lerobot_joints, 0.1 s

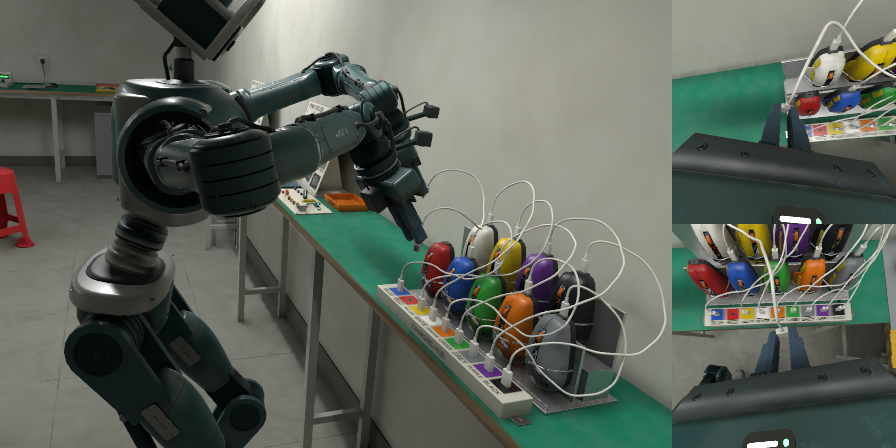R joints 116 72 -102 133 79 -72 39, 431 -242 1022, 54 12 -83, 39 -91 12, 15. L joints 113 13 -99 98 78 -90 78, 504 22 1042, 54 17 -82, -5 -97 -23, 11. Torso joints 349. Base. Camera 190 -1158 1307, 12 95 -28, 99 -10 7
{"right_j1.pos": 115.5, "right_j2.pos": 71.9, "right_j3.pos": -101.7, "right_j4.pos": 132.9, "right_j5.pos": 78.6, "right_j6.pos": -71.9, "right_j7.pos": 38.7, "right_grip.pos": 13, "left_j1.pos": 113.1, "left_j2.pos": 12.9, "left_j3.pos": -99.3, "left_j4.pos": 98.4, "left_j5.pos": 77.9, "left_j6.pos": -90.2, "left_j7.pos": 77.8, "left_grip.pos": 10, "t1.pos": 348.7, "forward.pos": 0.0, "left.pos": 0.0, "turn_left.pos": 0.0}

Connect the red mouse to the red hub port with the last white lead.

{"right_j1.pos": 113.3, "right_j2.pos": 74.9, "right_j3.pos": -102.6, "right_j4.pos": 133.6, "right_j5.pos": 74.2, "right_j6.pos": -68.1, "right_j7.pos": 40.3, "right_grip.pos": 0, "left_j1.pos": 111.1, "left_j2.pos": 9.4, "left_j3.pos": -100.5, "left_j4.pos": 96.6, "left_j5.pos": 72.4, "left_j6.pos": -88.9, "left_j7.pos": 87.9, "left_grip.pos": 0, "t1.pos": 348.7, "forward.pos": 0.1, "left.pos": 0.3, "turn_left.pos": 0.0}
